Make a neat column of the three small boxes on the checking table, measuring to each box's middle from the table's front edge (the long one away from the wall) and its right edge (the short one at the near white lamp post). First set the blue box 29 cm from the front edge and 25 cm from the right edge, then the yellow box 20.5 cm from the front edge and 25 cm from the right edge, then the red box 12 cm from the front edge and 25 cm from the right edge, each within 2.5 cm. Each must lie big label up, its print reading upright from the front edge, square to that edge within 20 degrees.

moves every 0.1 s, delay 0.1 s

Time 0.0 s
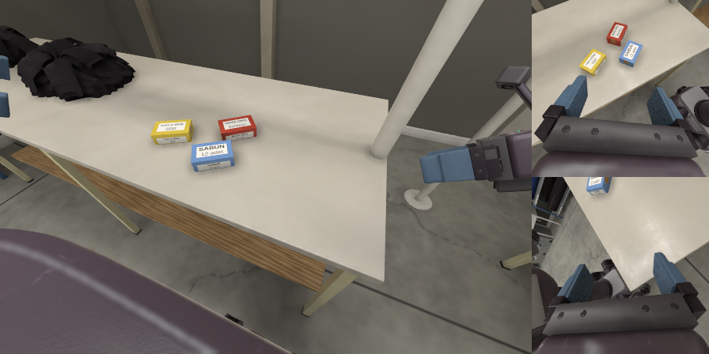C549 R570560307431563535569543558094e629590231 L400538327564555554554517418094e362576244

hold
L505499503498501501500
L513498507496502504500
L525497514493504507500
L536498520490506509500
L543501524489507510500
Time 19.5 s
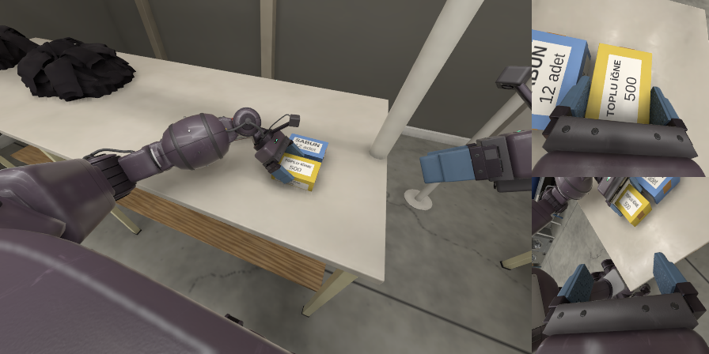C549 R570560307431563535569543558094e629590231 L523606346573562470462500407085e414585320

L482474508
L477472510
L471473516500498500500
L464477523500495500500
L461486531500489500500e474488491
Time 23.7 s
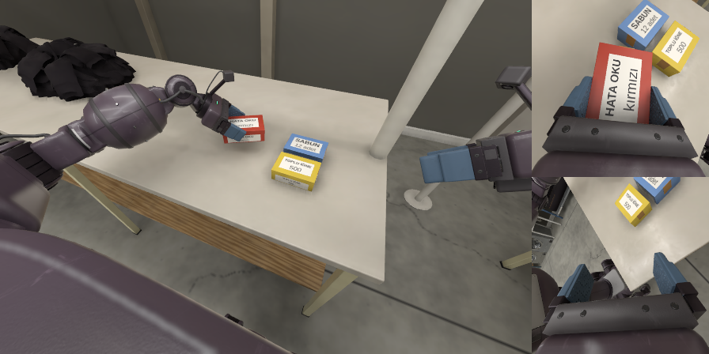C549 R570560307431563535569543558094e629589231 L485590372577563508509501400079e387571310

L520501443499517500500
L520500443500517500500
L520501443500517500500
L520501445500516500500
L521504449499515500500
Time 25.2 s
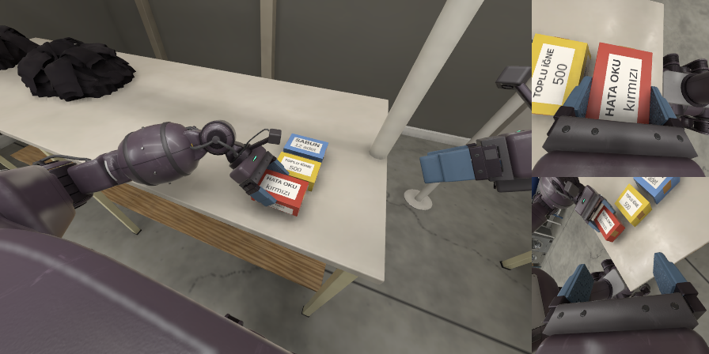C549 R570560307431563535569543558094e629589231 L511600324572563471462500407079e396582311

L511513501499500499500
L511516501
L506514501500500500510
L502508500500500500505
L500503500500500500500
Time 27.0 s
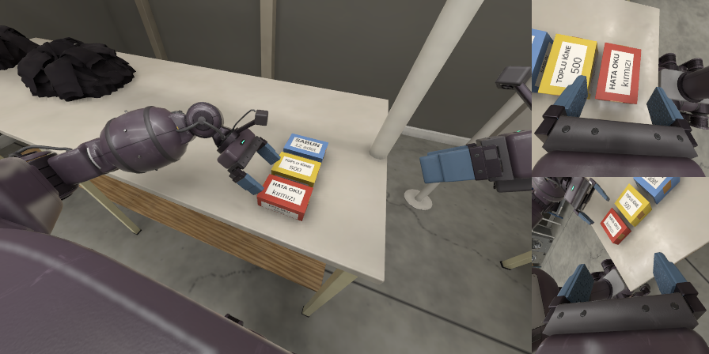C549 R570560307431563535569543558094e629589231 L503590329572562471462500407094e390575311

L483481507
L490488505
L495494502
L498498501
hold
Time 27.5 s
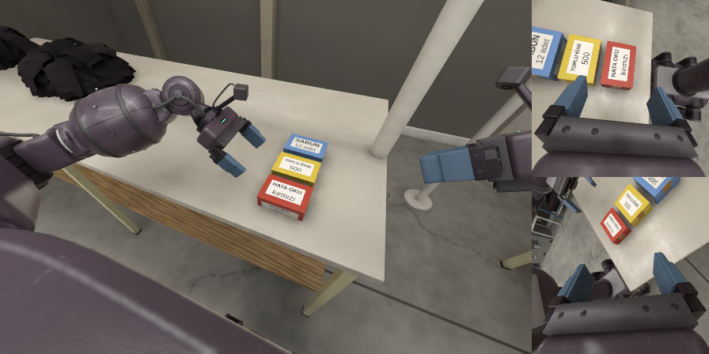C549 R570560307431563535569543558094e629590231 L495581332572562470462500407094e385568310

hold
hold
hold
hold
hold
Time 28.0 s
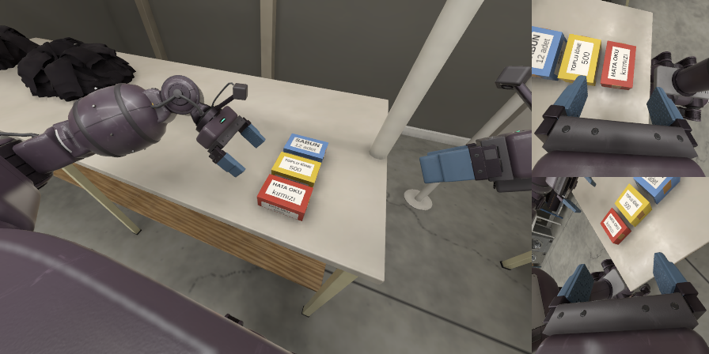C549 R570560307431563535569543558094e629589231 L495581332572562470462500407094e385568310

hold
hold
hold
hold
hold
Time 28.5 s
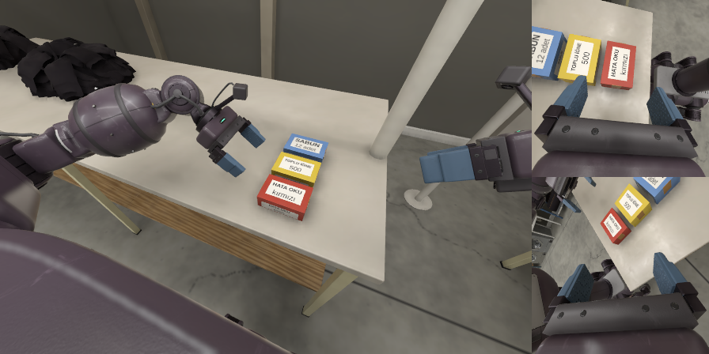C549 R570560307431563535569543558094e629589231 L495581332572562470462500407094e385568310

done
